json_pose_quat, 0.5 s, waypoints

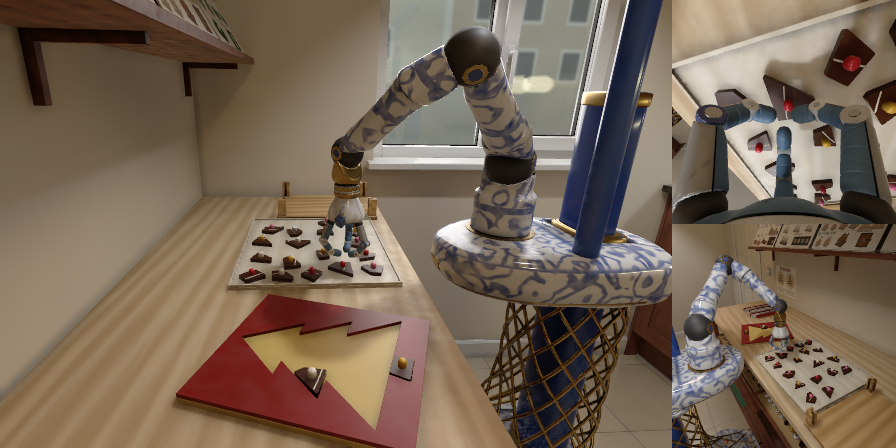R 442 4 49, -1 1 -100, 73 -69 -1, 20, tips 0 -18 133, 15 9 133, -15 9 132. Base. Camera 525 908 435, -6 -95 -32, -100 6 2
{"arm": {"position": [0.442, 0.004, 0.049], "rotation": [0.004, -0.919, -0.395, 0.001], "gripper": 0.020, "thumb": [0.000, -0.018, 0.133], "index": [0.015, 0.009, 0.133], "middle": [-0.015, 0.009, 0.132]}, "base": [0.000, 0.000, 0.000]}

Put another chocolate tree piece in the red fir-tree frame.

{"arm": {"position": [0.448, 0.004, 0.021], "gripper": 0.019, "index": [0.016, 0.009, 0.133]}}
